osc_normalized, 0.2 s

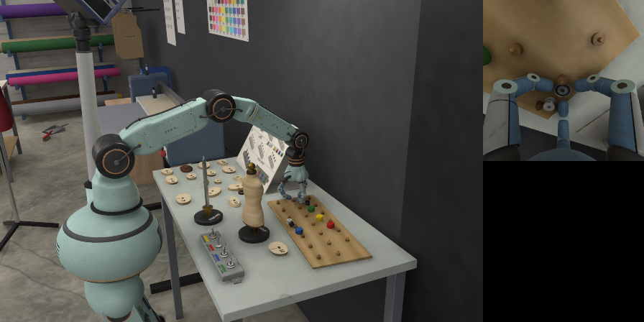R 656 36 9, 0 0 -100, -2 100 0, 35, tips 0 -26 133, 22 13 132, -22 12 132. Base. Camera -75 -1384 782, 32 88 -35, 93 -35 -5

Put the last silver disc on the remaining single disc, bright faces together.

[0.000, 0.000, -0.010, 0.000, 0.000, 0.000, 0.48, 0.000, 0.000, 0.000, 0.000, 0.000, 0.000, -0.004, 0.007, 0.002, 0.000, 0.000, 0.000]
